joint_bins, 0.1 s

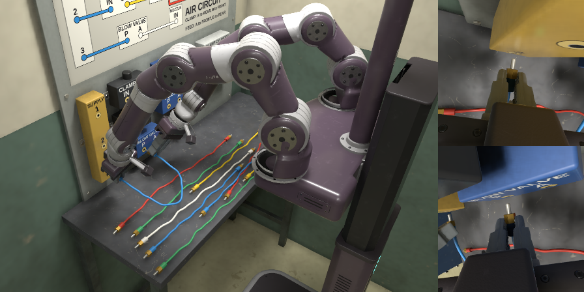R joints -30 44 48 58 -65 -13 104, 530 132 923, 40 46 -79, 1 -87 -50, 12. L joints 20 29 62 58 -118 -20 106, 531 293 921, 42 -17 -89, 1 -98 19, 13. Torso joints 815. Base. Camera -219 857 1693, 45 -67 -59, -81 -58 3

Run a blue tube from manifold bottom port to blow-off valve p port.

128 130 125 129 126 128 129 0 128 130 126 127 127 128 129 0 128 128 128 128
